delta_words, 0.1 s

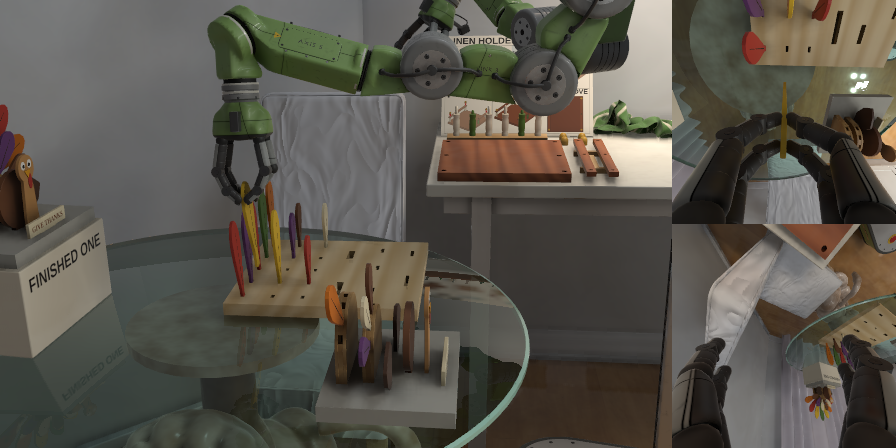R 177 321 2144, -51 83 -23, 40 0 -92, 126, tips 18 -74 147, 18 74 147, -18 74 147, -18 -74 147. L -159 416 1382, 1 98 -18, 99 -4 -15, 0, tips 19 8 146, 18 -8 146, -18 -9 146, -18 7 146. Base. Camera 651, -1 32 95, 100 3 0

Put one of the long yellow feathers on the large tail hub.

R right 0i500500500m500500500r500500500 L right 13 up 10 near 52 tipaway 2 close 1t500487493i500521490m500518491r500479489 B500500500
